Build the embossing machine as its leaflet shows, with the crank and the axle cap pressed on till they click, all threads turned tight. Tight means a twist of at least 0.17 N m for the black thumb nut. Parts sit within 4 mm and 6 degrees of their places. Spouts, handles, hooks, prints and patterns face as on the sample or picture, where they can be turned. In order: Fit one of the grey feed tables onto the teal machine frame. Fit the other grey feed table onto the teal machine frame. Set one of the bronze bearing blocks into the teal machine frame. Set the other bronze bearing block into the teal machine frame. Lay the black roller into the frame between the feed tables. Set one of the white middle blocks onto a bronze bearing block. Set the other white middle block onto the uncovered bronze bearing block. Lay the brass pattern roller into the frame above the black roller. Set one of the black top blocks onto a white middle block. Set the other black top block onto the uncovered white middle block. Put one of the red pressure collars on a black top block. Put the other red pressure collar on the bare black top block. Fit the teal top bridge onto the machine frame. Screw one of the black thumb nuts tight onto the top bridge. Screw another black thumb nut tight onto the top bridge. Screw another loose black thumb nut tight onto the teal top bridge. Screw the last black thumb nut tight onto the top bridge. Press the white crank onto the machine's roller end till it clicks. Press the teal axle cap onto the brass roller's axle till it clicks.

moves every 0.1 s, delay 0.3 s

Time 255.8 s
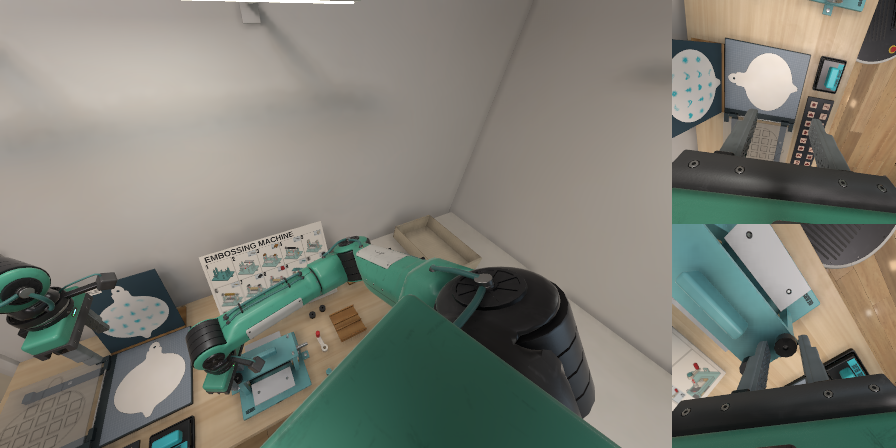C541 R437680303501600500519500402033e513614355 L378631303500600500543500410059e358544217

R501499499501444500500
R501499499501443500500e487477507
R501499499500442500500
R501499500500442500500
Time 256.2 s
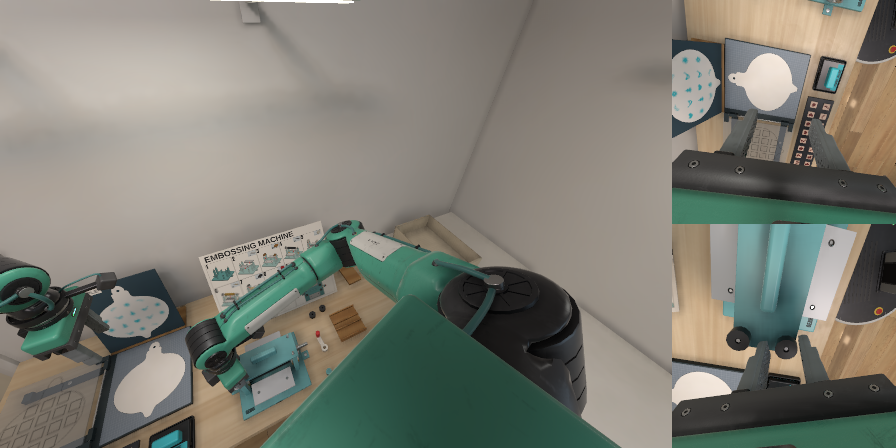C541 R437680303501600500585499448033e508605359 L378631303500600500543500410059e358544217

R502500499500442500500
R502499499500443500500
R502499499500446500500
R501499500500467500500
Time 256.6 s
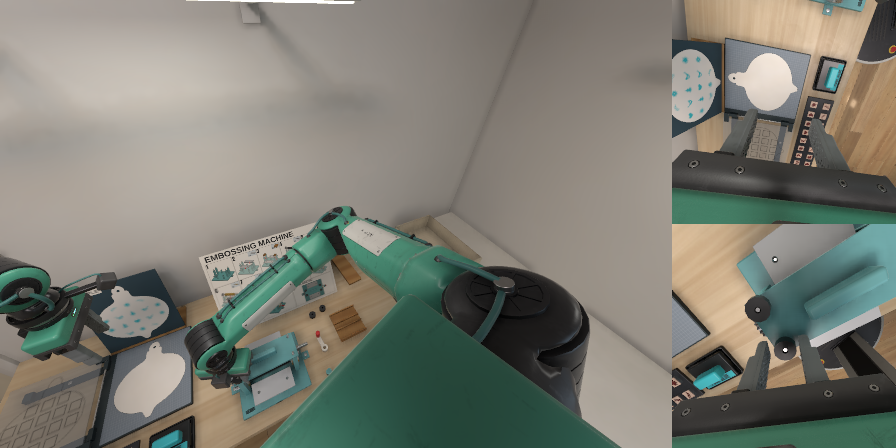C541 R437680303501600500592499539033e503596361 L378631303500600500543500410059e358544217

R501499500500487500500
hold
R501499499500500500467
hold
